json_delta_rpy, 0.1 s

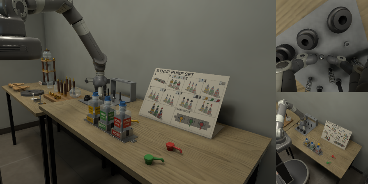R 539 304 13, 0 0 -100, 38 92 0, 22, tips 0 -24 158, 30 125 157, 0 22 160, -30 125 157. Base. Camera 88 -882 381, 52 82 -23, 85 -53 3

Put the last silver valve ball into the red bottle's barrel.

{"arm": {"grip": 0.10, "thumb": {"thumb_x": 0.0, "thumb_y": 5.7, "thumb_z": 1.1}, "middle": {"middle_x": 0.0, "middle_y": -5.1, "middle_z": 0.1}}}
